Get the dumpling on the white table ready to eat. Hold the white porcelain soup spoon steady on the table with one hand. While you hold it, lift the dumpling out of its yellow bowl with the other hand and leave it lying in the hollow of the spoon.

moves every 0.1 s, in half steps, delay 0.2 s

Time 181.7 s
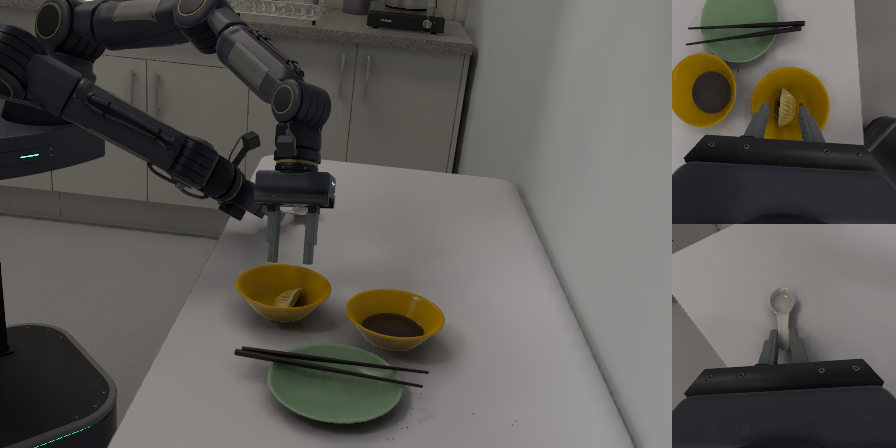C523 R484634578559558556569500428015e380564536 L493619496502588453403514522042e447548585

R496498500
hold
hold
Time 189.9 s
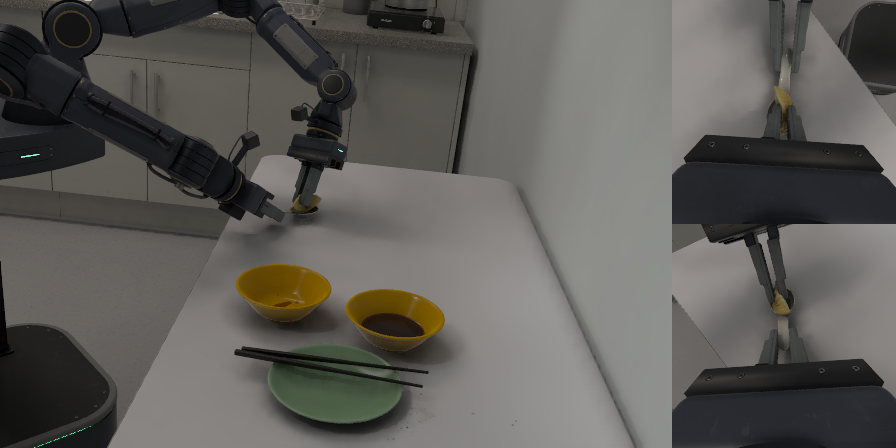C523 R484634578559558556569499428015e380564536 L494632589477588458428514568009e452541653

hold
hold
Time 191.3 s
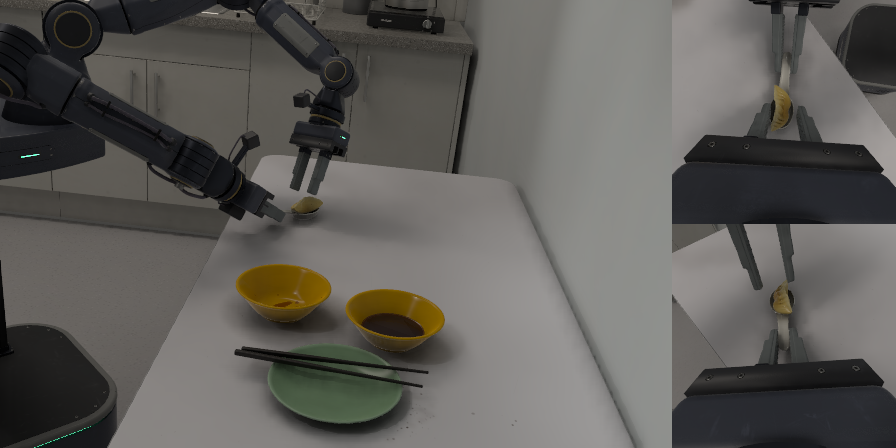C523 R484634578559558556569499428015e380564536 L495624591478588458428514568037e450537655

L506446515
R497498499500500500517 L503464510
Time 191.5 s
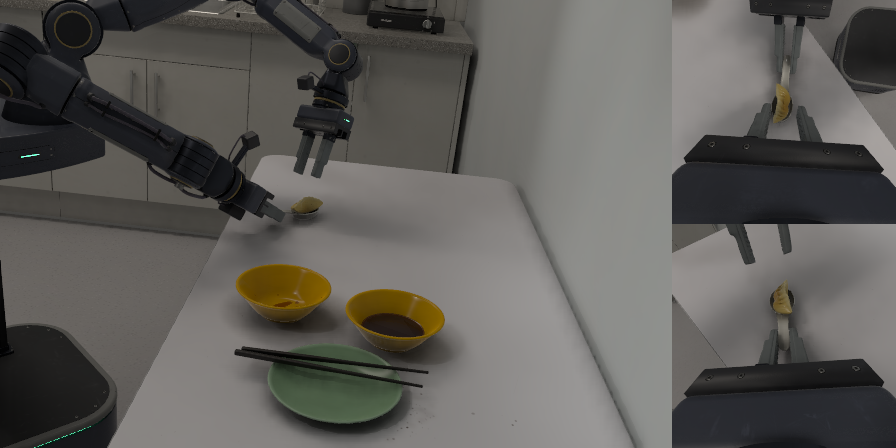C523 R484634578559558556569499428015e380564536 L496617593478588458428514568037e448533655

L500482504
hold
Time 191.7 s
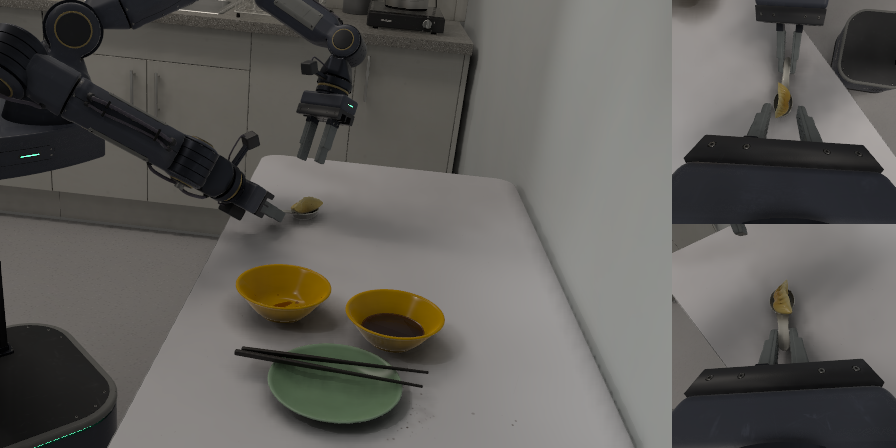C523 R484634578559558556569499428015e380564536 L497611595478588458428514568037e446530656

hold
hold
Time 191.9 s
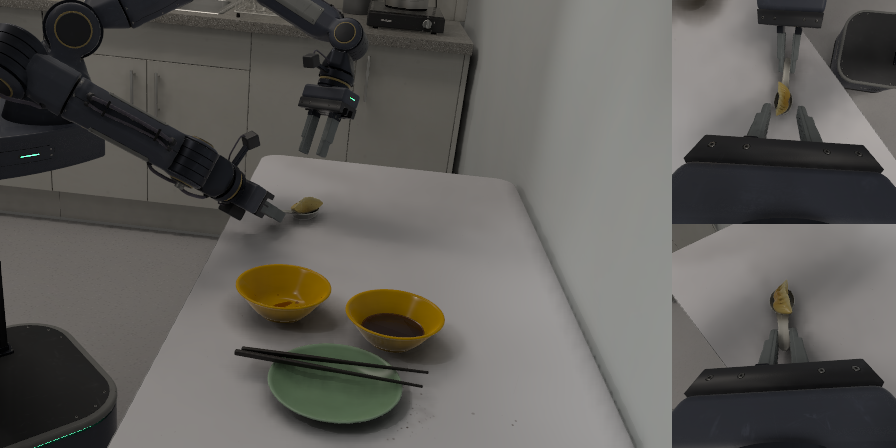C523 R484634577559558556569499428015e380564536 L498609595478588458428514568037e446529656

L496498502
R495490498
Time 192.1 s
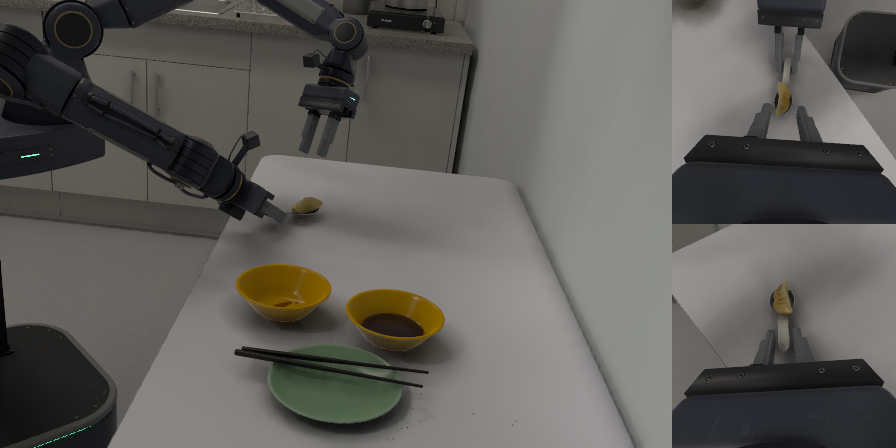C523 R484634577559558556569499428031e380564536 L498609595478588458428514568037e446529655

R489480492
R481464481
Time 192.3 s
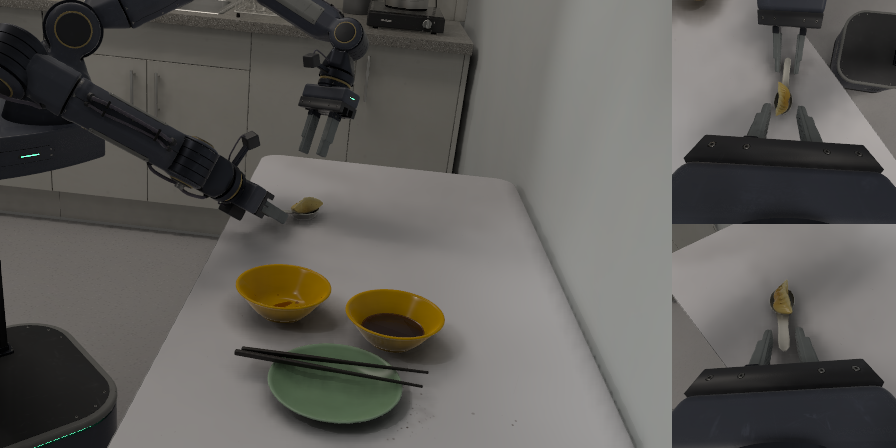C523 R484634577559558556569499428032e380564536 L498609595477588458428514568037e446529656

R469452472
R461446462
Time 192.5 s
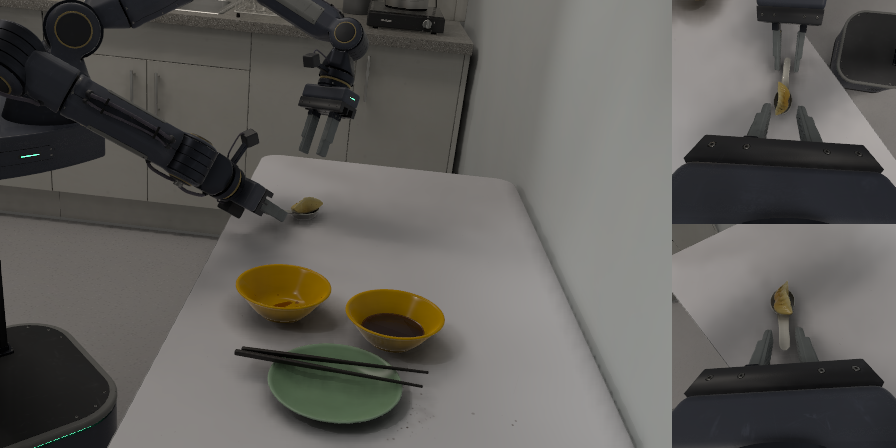C523 R483633577559558556569499428032e379562534 L498609596477588458428514568037e446529656

R456448458
R457456459e469458451
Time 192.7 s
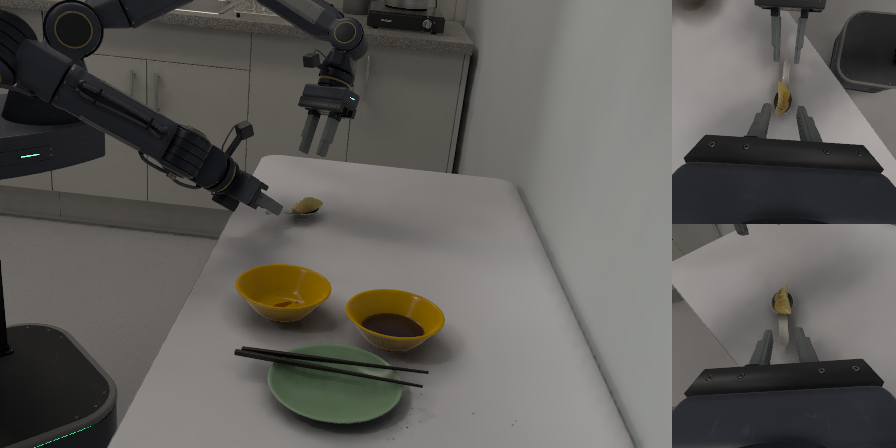C523 R480628574559558556569499428032e377556530 L498609596477588458428514568037e446529656

R464466467
R476478477
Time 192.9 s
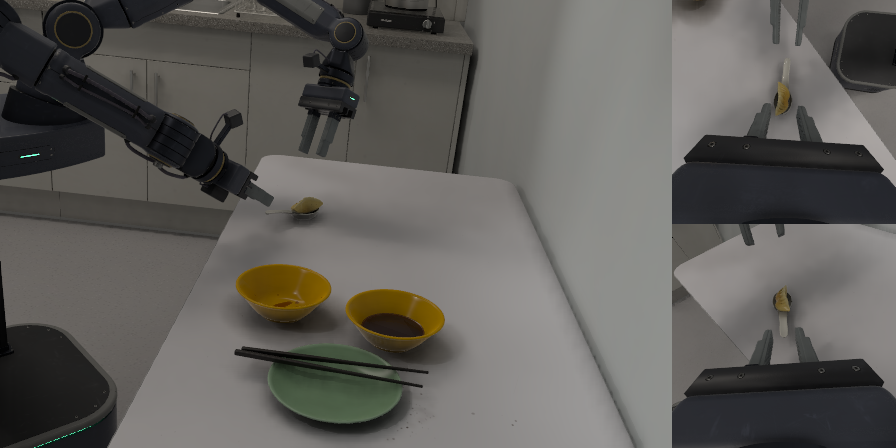C523 R476622569560558556569499428032e374549524 L497609596477588458428514568037e446529656

hold
R495498498
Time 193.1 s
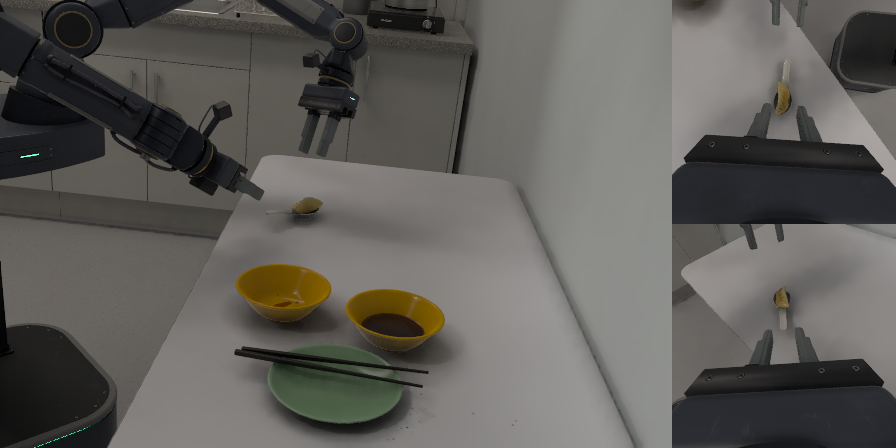C523 R472619566560558556569499428032e370546519 L497609596477588458428514568037e446529656

hold
hold
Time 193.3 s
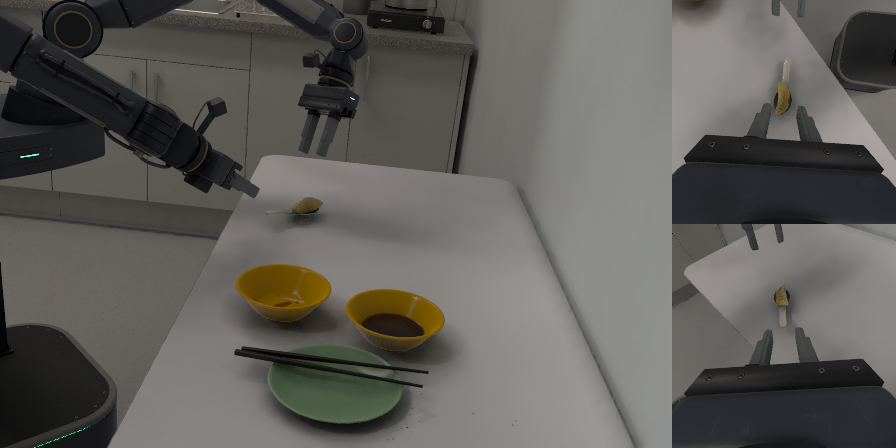C523 R471618564559558556569499428032e369544518 L498609596477588458428514568037e446529656

R498496501
hold
hold
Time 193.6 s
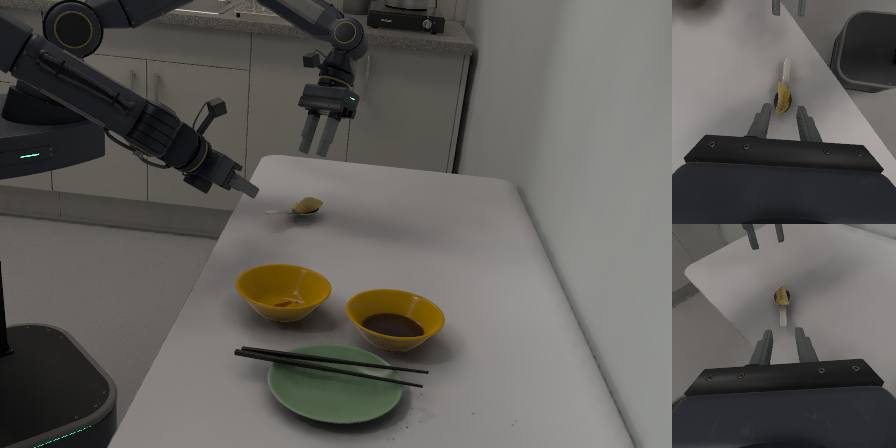C523 R471618564559558556569499428032e369544518 L498609596477588458428514568037e446529656

hold
hold
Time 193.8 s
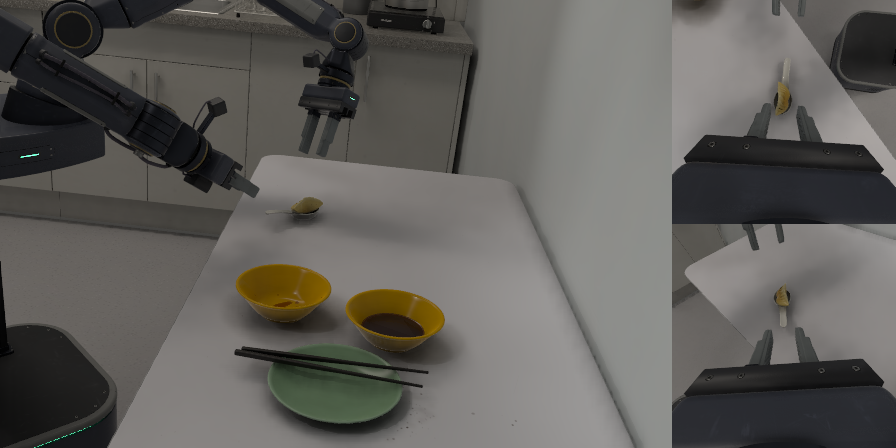C523 R471618564559558556569499428032e369544518 L498609596477588458428514568037e446529656

hold
hold
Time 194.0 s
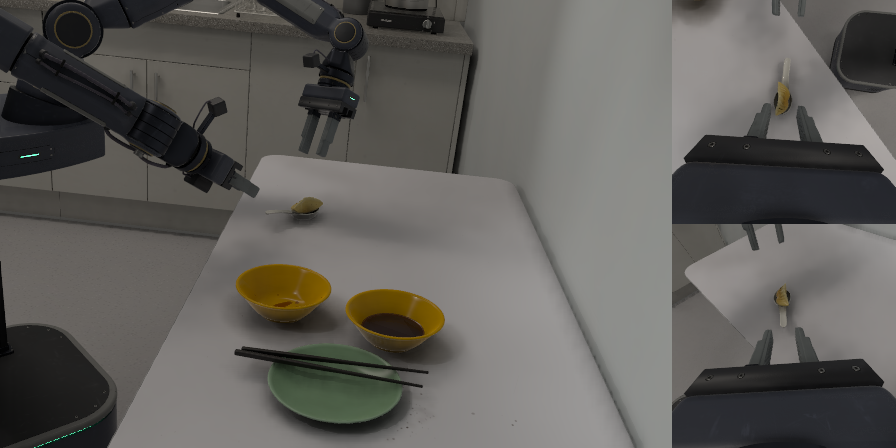C523 R471618564559558556569499428032e369544518 L498609596477588458428514568037e446529656

hold
hold
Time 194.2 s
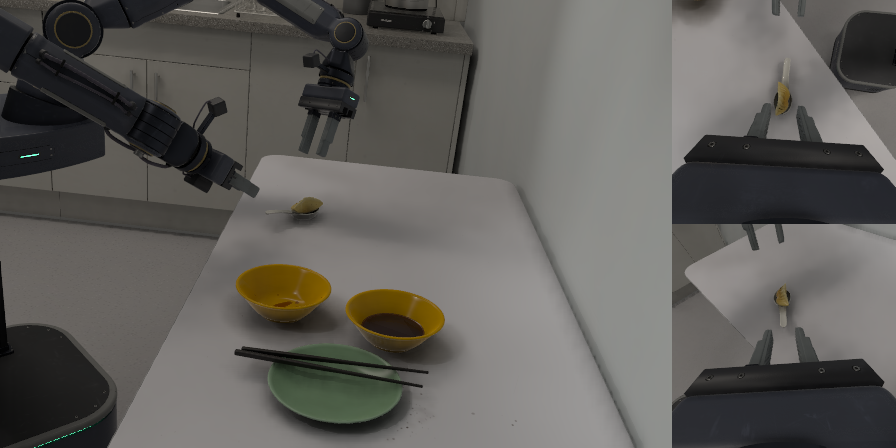C523 R471618564559558556569499428032e369544518 L498609596477588458428514568037e446529656

hold
hold
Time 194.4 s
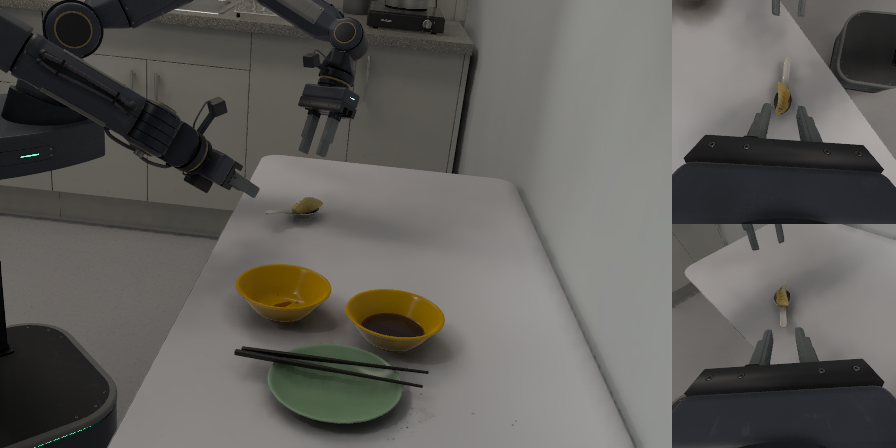C523 R471618564559558556569499428032e369544518 L498609596477588458428514568037e446529656

done
